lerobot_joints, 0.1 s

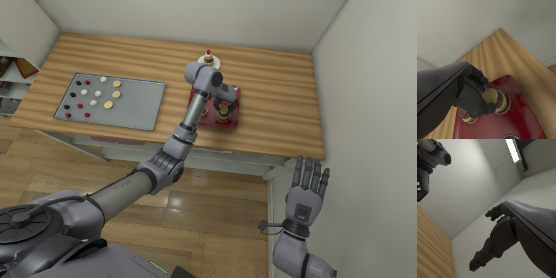R joints -29 20 141 162 12 -162, 416 -173 1003, 90 -3 -43, 42 30 86, 96, tips 15 -12 123, 26 105 124, 5 106 125, -16 106 122, -40 102 103. L joints 32 -5 85 27 -95 -51, 592 147 873, 0 0 -100, -50 87 0, 32, tips 15 -21 124, 22 -69 125, 5 -68 125, -12 -41 61, -27 -38 55. Torso joints 437. Base. Camera 209 26 1524, 32 17 -93, 46 -89 0
{"right_j1.pos": -29.1, "right_j2.pos": 20.0, "right_j3.pos": 141.0, "right_j4.pos": 162.1, "right_j5.pos": 11.9, "right_j6.pos": -162.0, "right_grip.pos": 100, "right_thumb_x.pos": 15.0, "right_thumb_y.pos": -12.1, "right_thumb_z.pos": 123.1, "right_index_x.pos": 25.9, "right_index_y.pos": 105.5, "right_index_z.pos": 124.4, "right_middle_x.pos": 5.0, "right_middle_y.pos": 106.4, "right_middle_z.pos": 125.3, "right_ring_x.pos": -16.1, "right_ring_y.pos": 106.2, "right_ring_z.pos": 121.7, "right_little_x.pos": -39.7, "right_little_y.pos": 102.0, "right_little_z.pos": 103.2, "left_j1.pos": 32.2, "left_j2.pos": -4.5, "left_j3.pos": 84.6, "left_j4.pos": 27.0, "left_j5.pos": -95.1, "left_j6.pos": -50.6, "left_grip.pos": 34, "left_thumb_x.pos": 14.5, "left_thumb_y.pos": -21.2, "left_thumb_z.pos": 124.2, "left_index_x.pos": 22.4, "left_index_y.pos": -68.9, "left_index_z.pos": 125.0, "left_middle_x.pos": 5.0, "left_middle_y.pos": -68.2, "left_middle_z.pos": 125.0, "left_ring_x.pos": -11.5, "left_ring_y.pos": -41.0, "left_ring_z.pos": 60.7, "left_little_x.pos": -27.3, "left_little_y.pos": -38.4, "left_little_z.pos": 54.6, "t1.pos": 437.3, "forward.pos": 0.0, "left.pos": 0.0, "turn_left.pos": 0.0}

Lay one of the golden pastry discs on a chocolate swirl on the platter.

{"right_j1.pos": -29.1, "right_j2.pos": 20.0, "right_j3.pos": 141.0, "right_j4.pos": 162.1, "right_j5.pos": 11.9, "right_j6.pos": -162.0, "right_grip.pos": 100, "right_thumb_x.pos": 15.0, "right_thumb_y.pos": -12.0, "right_thumb_z.pos": 123.1, "right_index_x.pos": 25.9, "right_index_y.pos": 105.4, "right_index_z.pos": 124.4, "right_middle_x.pos": 5.0, "right_middle_y.pos": 106.3, "right_middle_z.pos": 125.3, "right_ring_x.pos": -16.1, "right_ring_y.pos": 106.2, "right_ring_z.pos": 121.8, "right_little_x.pos": -39.7, "right_little_y.pos": 102.0, "right_little_z.pos": 103.2, "left_j1.pos": 31.7, "left_j2.pos": -4.5, "left_j3.pos": 83.7, "left_j4.pos": 27.0, "left_j5.pos": -93.7, "left_j6.pos": -51.3, "left_grip.pos": 19, "left_thumb_x.pos": 14.3, "left_thumb_y.pos": -26.1, "left_thumb_z.pos": 123.3, "left_index_x.pos": 22.5, "left_index_y.pos": -67.3, "left_index_z.pos": 125.0, "left_middle_x.pos": 5.0, "left_middle_y.pos": -65.5, "left_middle_z.pos": 124.1, "left_ring_x.pos": -11.4, "left_ring_y.pos": -40.5, "left_ring_z.pos": 61.4, "left_little_x.pos": -27.3, "left_little_y.pos": -38.4, "left_little_z.pos": 54.5, "t1.pos": 437.3, "forward.pos": 0.0, "left.pos": 0.1, "turn_left.pos": 0.0}
